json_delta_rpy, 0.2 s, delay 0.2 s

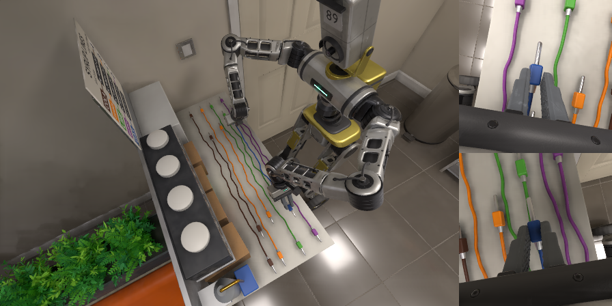R 382 -267 921, -2 -50 -87, -100 4 -1, 15. L 406 253 924, -3 50 -87, 100 -5 -6, 15. Base. Camera 660 432 1821, -16 -50 -85, -88 47 -12

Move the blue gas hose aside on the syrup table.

{"right": {"position": {"x": -1.7, "y": -0.5, "z": -16.7}, "grip": 0.00}, "left": {"position": {"x": -0.7, "y": 0.6, "z": -16.4}, "grip": 0.00}}
